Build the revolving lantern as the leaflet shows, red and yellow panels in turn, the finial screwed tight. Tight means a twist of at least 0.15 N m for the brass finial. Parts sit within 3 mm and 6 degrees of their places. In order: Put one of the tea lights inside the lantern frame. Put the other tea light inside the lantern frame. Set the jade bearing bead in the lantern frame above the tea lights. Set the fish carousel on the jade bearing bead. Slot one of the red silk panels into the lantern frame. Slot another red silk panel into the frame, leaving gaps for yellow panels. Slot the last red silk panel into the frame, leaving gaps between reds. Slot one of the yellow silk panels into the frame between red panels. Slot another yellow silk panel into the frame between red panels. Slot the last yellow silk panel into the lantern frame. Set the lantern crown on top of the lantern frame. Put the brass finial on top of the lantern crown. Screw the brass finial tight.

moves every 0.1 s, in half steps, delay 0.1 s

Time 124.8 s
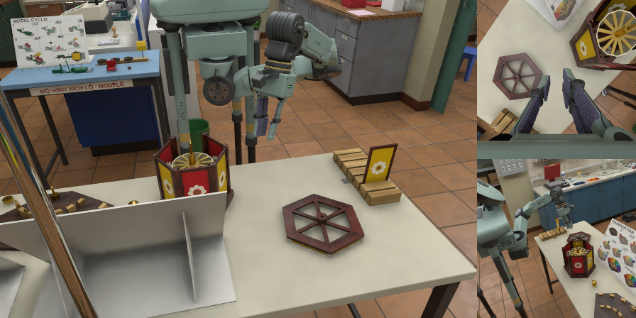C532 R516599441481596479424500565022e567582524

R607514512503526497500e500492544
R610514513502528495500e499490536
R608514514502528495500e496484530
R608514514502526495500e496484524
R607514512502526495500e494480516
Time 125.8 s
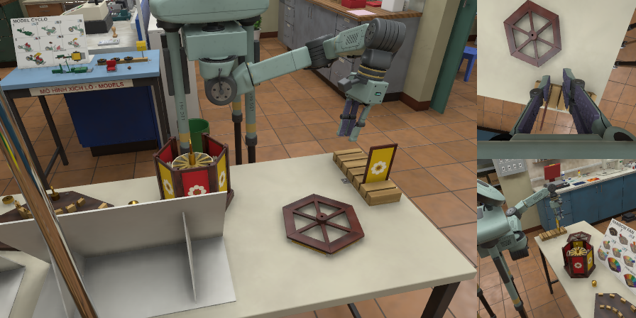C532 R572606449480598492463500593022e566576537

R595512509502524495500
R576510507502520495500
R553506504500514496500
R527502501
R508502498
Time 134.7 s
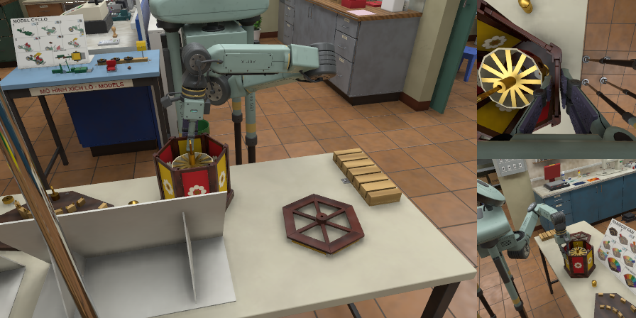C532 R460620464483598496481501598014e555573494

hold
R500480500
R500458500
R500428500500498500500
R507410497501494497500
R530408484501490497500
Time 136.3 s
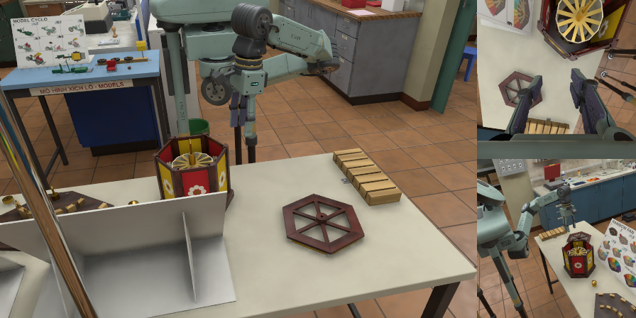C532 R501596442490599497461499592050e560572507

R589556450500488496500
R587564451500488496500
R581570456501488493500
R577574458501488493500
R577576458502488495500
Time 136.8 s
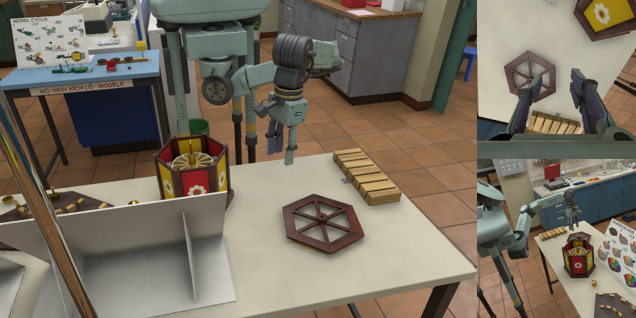C532 R526612429495600498450499587050e563578509

R579578457500488496500
R576578458500488496500
R568582462502488495500
R556582468502490495500
R535570480500492496500
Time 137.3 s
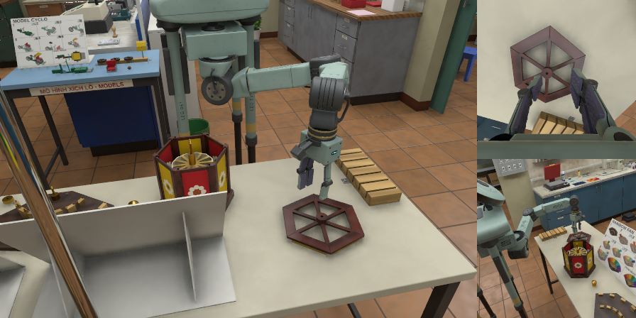C532 R545632418498600500441499581050e564587505

R515552491498494496500
R504530498
hold
R500500500500500500500
hold
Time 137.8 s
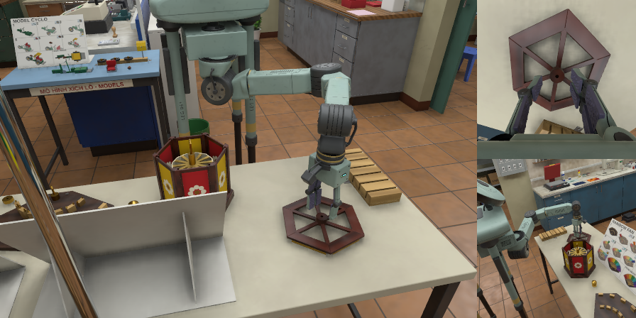C532 R548642417500600500438500579050e564590505

hold
R498516501
R499530503
R501538502
R500532500
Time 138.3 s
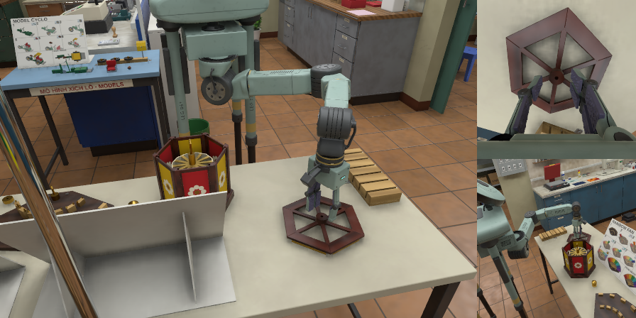C532 R548645417500600500438500579050e565592505

R500520500
R500506500
hold
R500498500500500500471
hold
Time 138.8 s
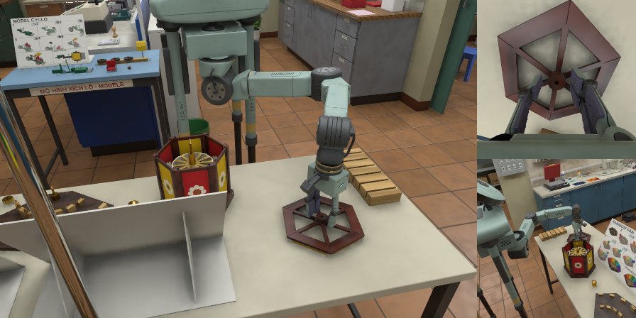C532 R548649417500600500438500579050e565594506

R500500500
hold
hold
hold
hold
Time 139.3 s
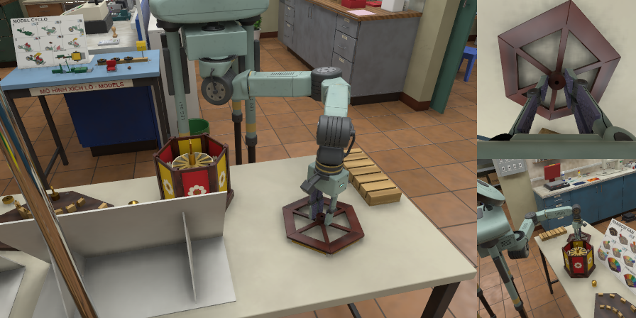C532 R548649417500600500438500579028e565594506

R500500500500500500492
hold
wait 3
R498482501
R496458502
R492426502
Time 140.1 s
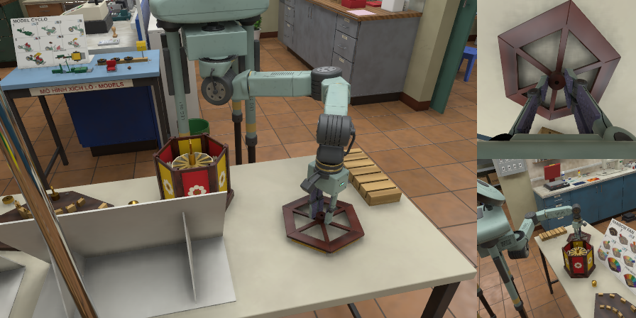C532 R548645417500600500438500579028e565592506

R485402505500502500500
R471392509500504500500
R458394513500506500500
R446400516500508500500
R439402520502508499500
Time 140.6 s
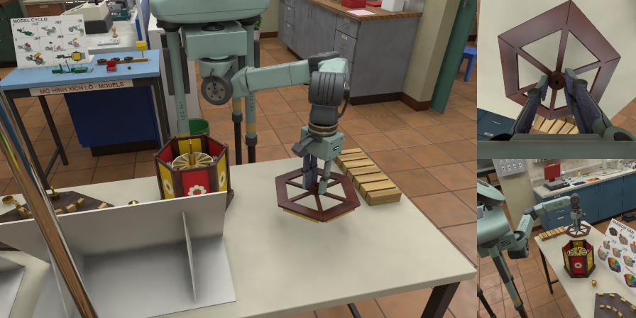C532 R539619420500600499442501581028e562578505

R433408522503510501500
R427414523501510502500
R418424527500510500500
R411434530500510500500
R404448531501510502500
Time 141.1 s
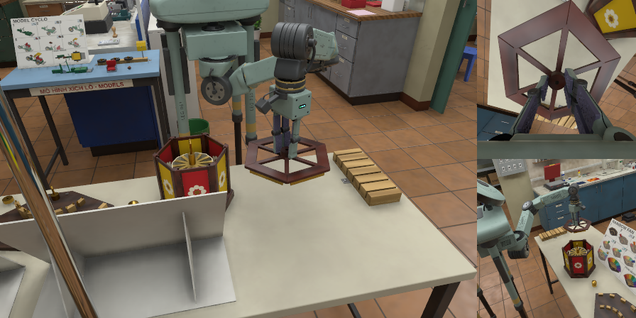C532 R522600425501600500448501586028e557569504

R398456532501508502500
R397466535500508500500
R393474536500510500500
R392482534501510502500
R390484533501508502500
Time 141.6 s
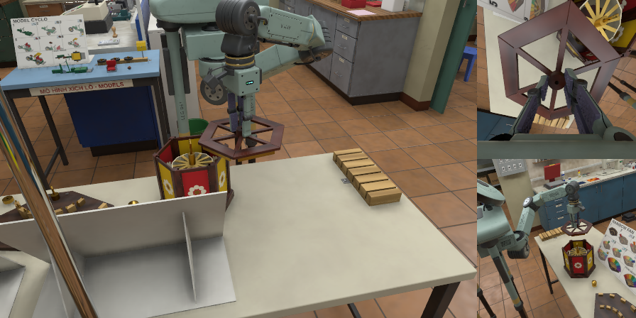C532 R492590435501600499456501590028e549558498

R389486536501508502500
R392490534501510502500e464500446
R401512533501510502500e468514440
R419538524501510502500
R450548516501508502500
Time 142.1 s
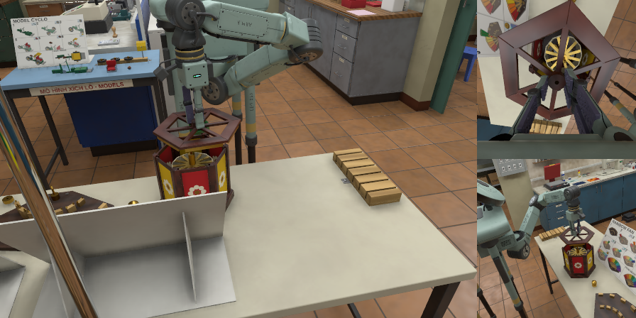C532 R466591443501600500464500593028e540557486

R479544507501506502500
R496530500
hold
hold
hold
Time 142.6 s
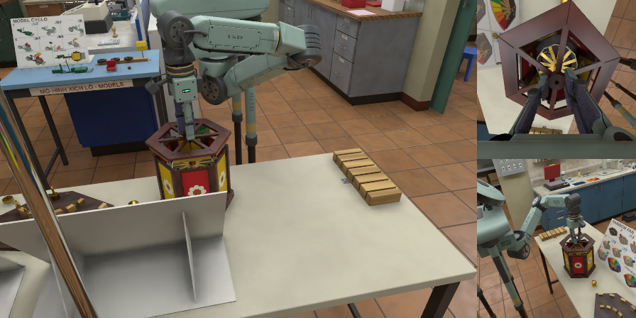C532 R463598444500600500466500594028e541559484

R503498501
R503500501
hold
R500504500
R500506500
R500510500
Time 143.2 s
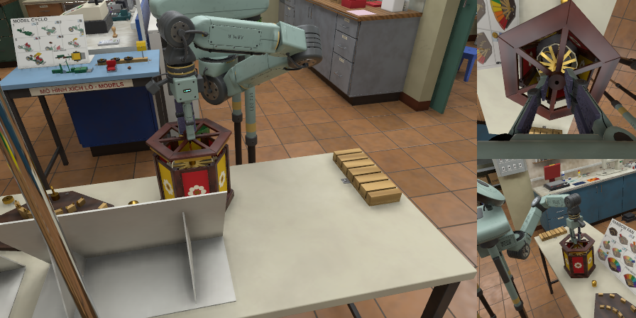C532 R464598444500600500466500594028e541559485

R500522500
R500534500
R500536500
R500528500500500500512
R501516502
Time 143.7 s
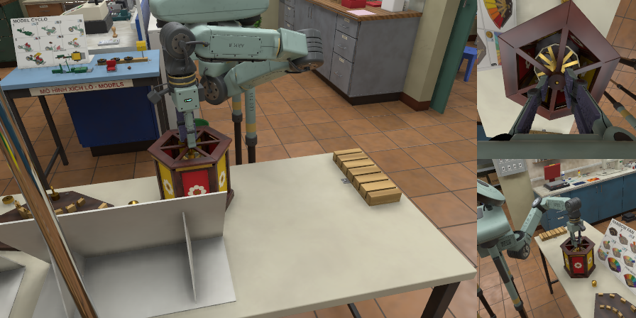C532 R464605444500600500466500594028e542562484

hold
R500500500
hold
hold
hold
hold
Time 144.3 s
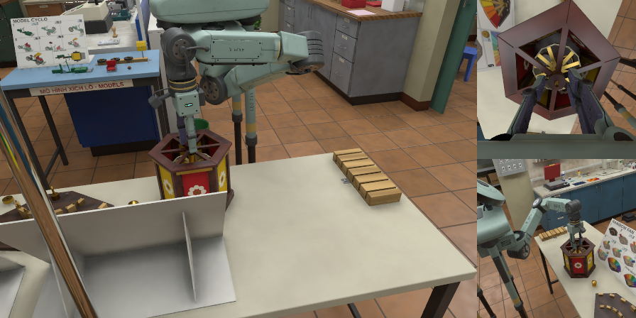C532 R464606444500600500466500594040e543563484

R500482500
R497462499
R483442497499498498500e473478488
R466438494500494496506e455484464
R437466487503490492500e431482446
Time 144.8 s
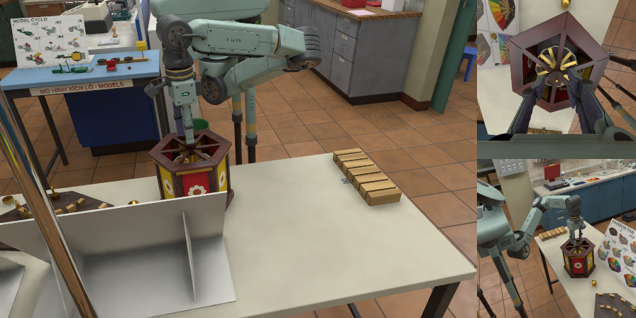C532 R462598443501600500465500594040e540560483

R410504482506486489500e409492427
R398530479507484486500e395502421
R398534479505484487500e393502431
R400534480505484487500
R399538481506484489500
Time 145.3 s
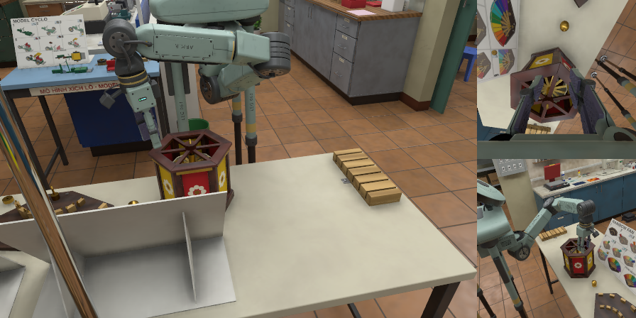C532 R439600438511599506454500589046e518559466

R410554482506482489500
R430570486506482489500
R454590491506482489500
R475602494508482490500
R490606498508482490500
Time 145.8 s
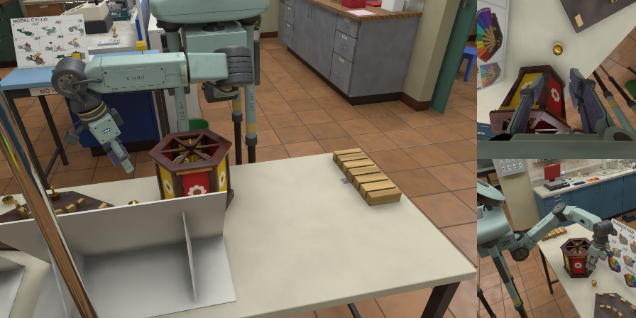C532 R420617435521597515440501580046e493563456

R496600502507484492500
R499578503504490494500
R500552500503494497500
R502526499502496499500
hold
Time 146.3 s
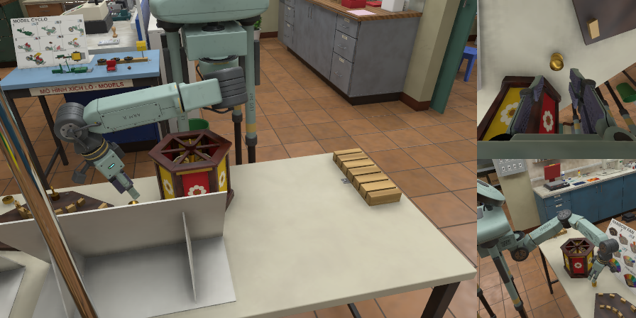C532 R419638435525594523432500573046e489573450

R500500500500500500500
hold
hold
R500516500
R500532500
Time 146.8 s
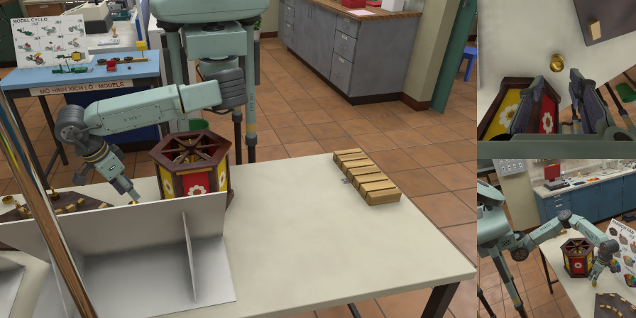C532 R419639435525594523432500573046e489574450

R500546500
R500550500
R501546502
R500534500
R500516500
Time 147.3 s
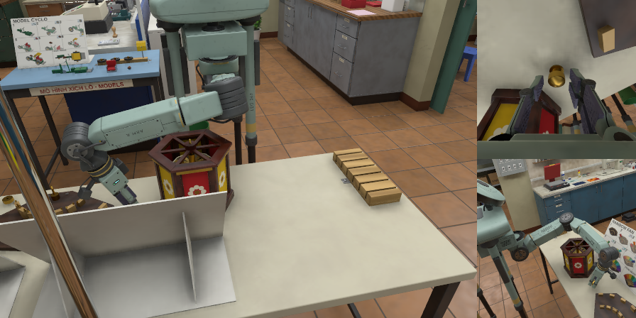C532 R419649435525594523432500573046e489579449

hold
hold
R500500500500500500477
hold
hold
hold
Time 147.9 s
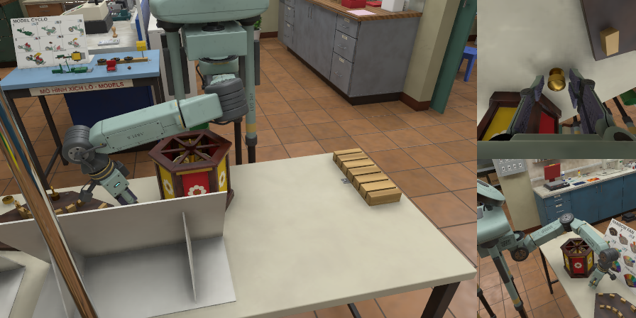C532 R419651435525594523432500573038e489580448

hold
hold
hold
hold
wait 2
R500482500500496500500
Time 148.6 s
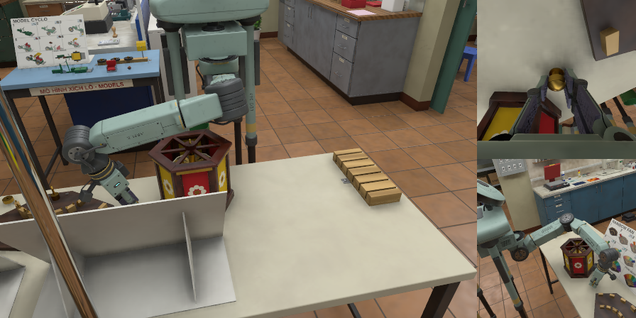C532 R419651435525594523432500573028e489580448

R500460500500488500500
R498432501500478500500
R498412501500468500500
R500400500500462500500
R503394501500460500500
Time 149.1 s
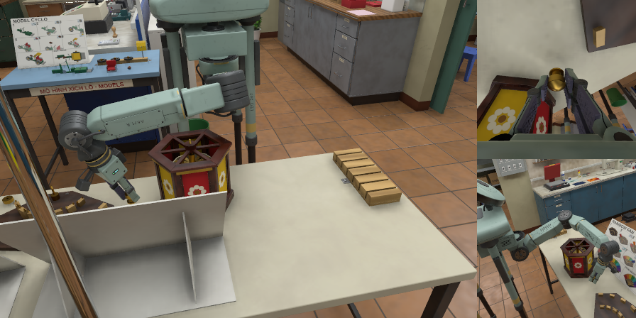C532 R419636435520594527420500560028e491571451

R507398501500460500500
R512402503502460499500
R522408505502462499500e530476517
R532410507502460499500e540480519
R544418508500460500500e550486519
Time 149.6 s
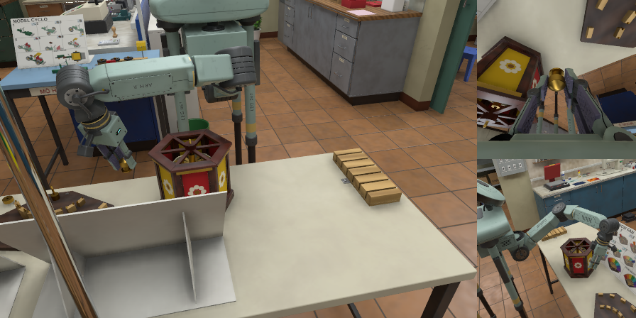C532 R422612436511594532405500531028e496563456

R551424510500462500500e554488521
R560428512502462499500e563482531
R568434513502462499500e563486532
R575436514502460499500e569492534
R579442514502460499500e572492542
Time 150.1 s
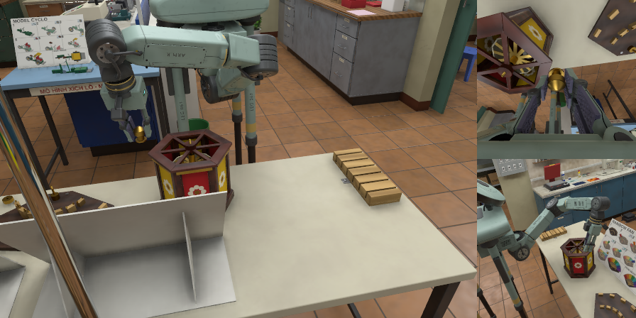C532 R436592439498594534400500496028e511558463

R578452512502462499500e567482550
R572462513502462499500e565496545
R562478511502462499500e561512536
R557494509502462499500e557514537
R547514507502460499500e555508543
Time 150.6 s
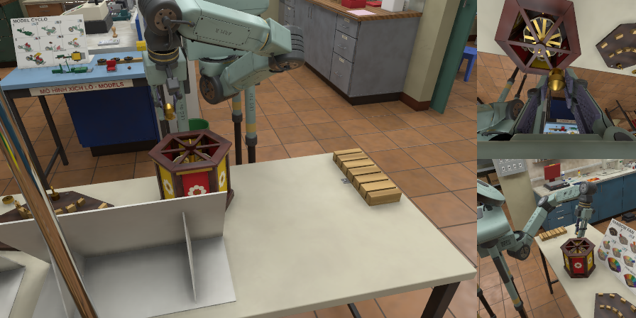C532 R455581442486594531408500461028e529557474

R538530507500460500500
R524550504500462500500
R516564501500464500500e545532526
R509560500500472500500e536546506
R502546499500480500500e524538500
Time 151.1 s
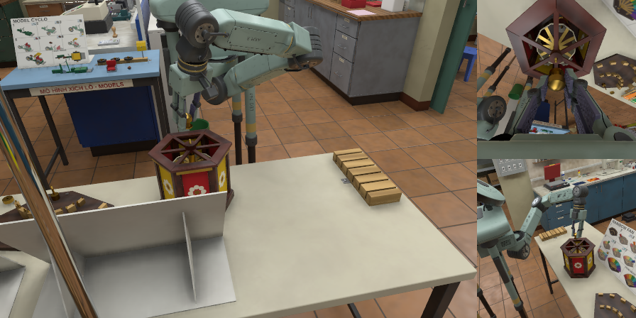C532 R464590444477594525427500432028e542561485

R500524500
R500508500
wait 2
R500500500
R500502500
R500504500
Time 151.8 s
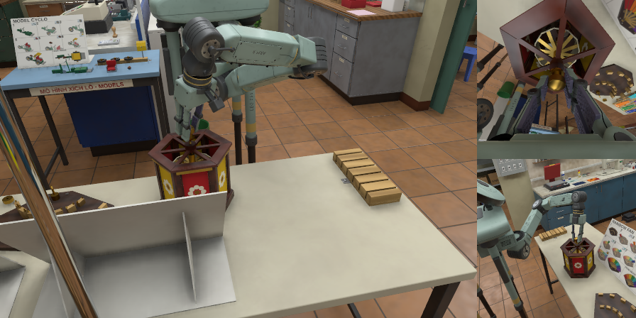C532 R464597444475594523433500426028e545567485

R500506500
R500510500
R500512500
R500510500
R500508500
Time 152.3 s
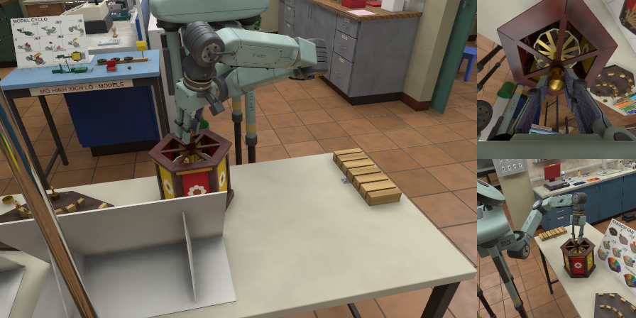C532 R464599444474594523433500426028e546567485

R500508500
R500506500
R500506500
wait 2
R500506500500500500512
hold
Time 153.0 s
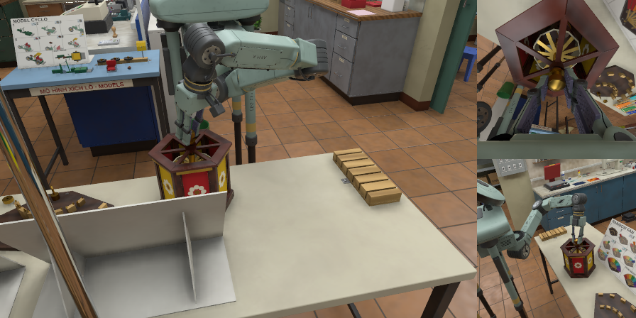C532 R464600444474594523433500426028e546568485

hold
hold
hold
hold
R500500500497500497500
R500500500495500494500
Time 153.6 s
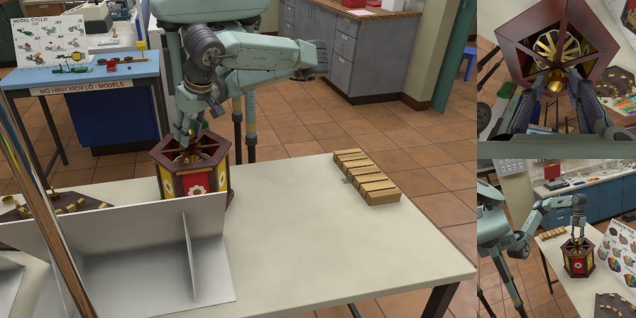C532 R464600444474594523433500426040e546568485

R498498501490500487500
R498498501482500480500e486474504
R498498501478500477500e485482496
R499498503477500475500e484484494
R500496500479500479500
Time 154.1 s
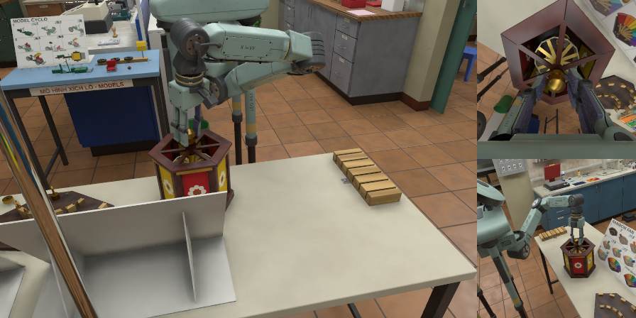C532 R464600444489599510433500426040e544564485

R500498500483500483500
R500498500490500489500
hold
hold
hold
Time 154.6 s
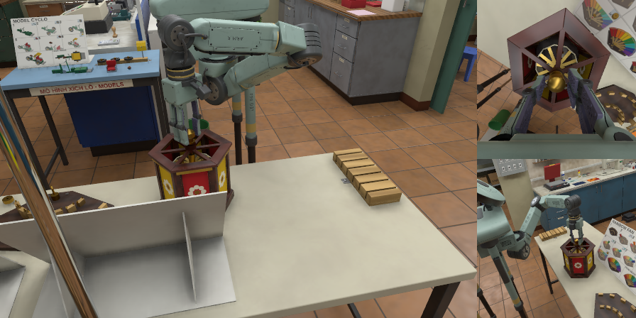C532 R464600444500600500433500426040e541559486

R500500500500500500485
hold
hold
hold
hold
hold
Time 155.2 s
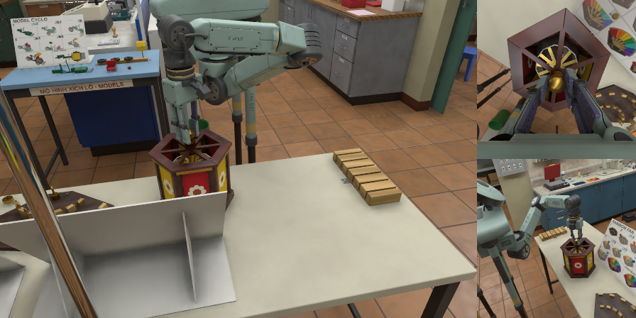C532 R464600444500600500433500426028e541559486

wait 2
R500500500500546500500
R500500500500590500500
R500500500501612502500e501564455
R500500500501614502500e501546469
R500500500500614500500e500522485
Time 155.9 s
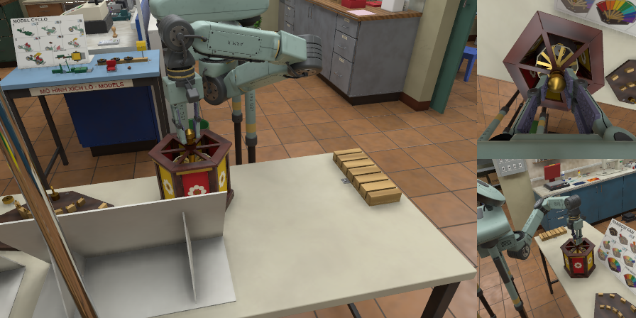C532 R464600444500600500403500477028e541568479

R501500502500614500500e500506496
R501500502500614500500e499496503
R501500502500616500500e499502498
R501500502500614500500e499504498
R501500502502614499500e500498500
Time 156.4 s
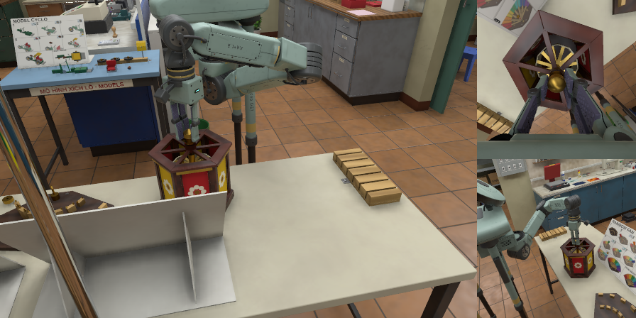C532 R463600444500600500429500571028e541570478

R501500502502614499500e500492504
R501500502502614499500e499502498
R501500502500614500500e499504498
R503500501500614500500e501498502
R502500499500614500500e502496504
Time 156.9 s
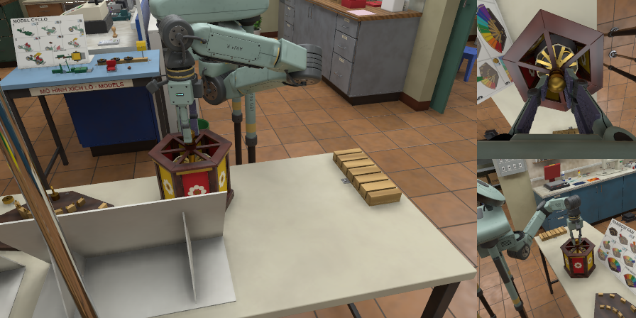C532 R463600444500600500514500599028e541569478

R502500499502614499500e500500500
R502500499502614499500e499502498
R502500499500616500500e499502498
R502500499500612500500e500500500
R502500499500612500500e499494503
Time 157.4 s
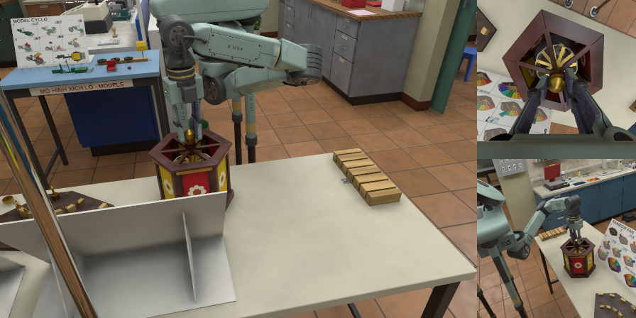C532 R463600444500600500592500539028e541570478

R500500500500614500500e498502496
R500500500500612500500e497506495
R500498500500616500500e497516488
R500498500500608500510e497506495
R500498500500570500500
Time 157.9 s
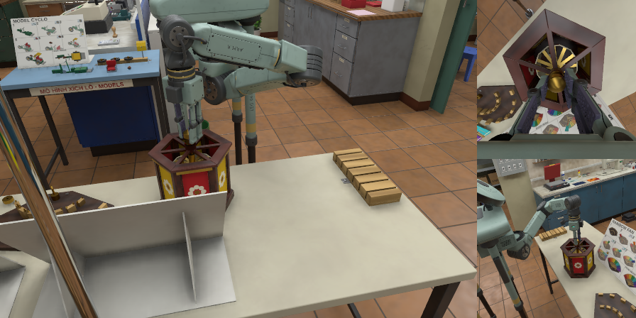C532 R464600444500600500582500443028e541571477

R500498500500528500500
hold
hold
hold
hold
hold
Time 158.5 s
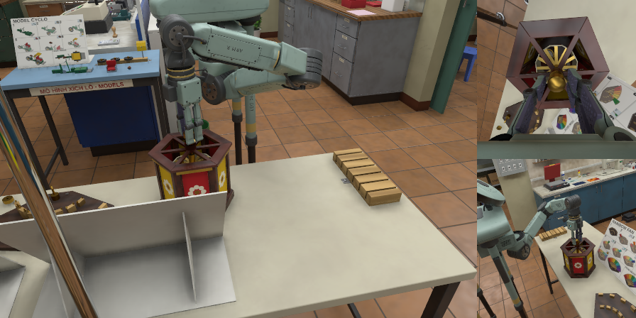C532 R464600444500600500561500420038e541572476

R500500500500454500500
R500500500500408500500e505450535
R500500500500386500500
R500500500500386500500e500456533
R500500500500388500500e499478518
